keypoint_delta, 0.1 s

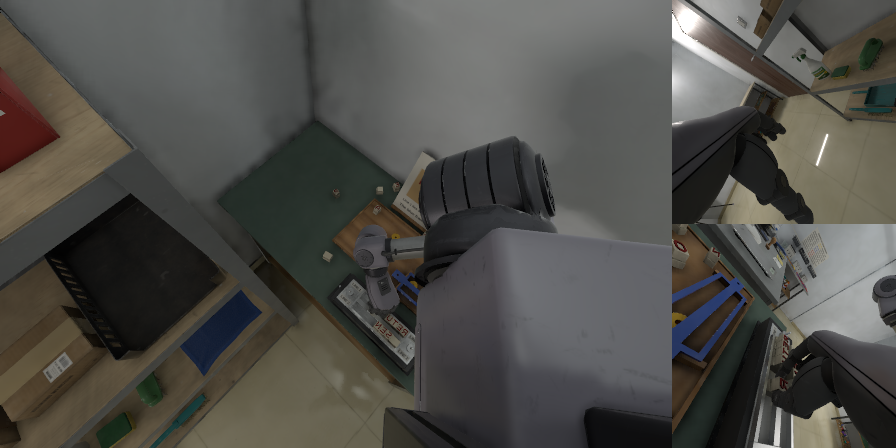R 121 896 139, -20 94 -29, 55 -14 -83, 4, tips 15 33 124, 22 60 125, 5 45 63, -12 43 55, -28 40 51. L -150 818 -324, -3 94 -34, 96 12 25, 96, tips 15 12 123, 26 -105 124, 5 -106 125, -16 -106 122, -40 -102 103. Base. Head -83 66. Camera 1751, 0 91 41, 100 0 0

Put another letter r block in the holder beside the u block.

R500501500502499497497500504t501500500i500499500m500500500r500500500l500500500 L500500500t500500500r500500500 B500500500
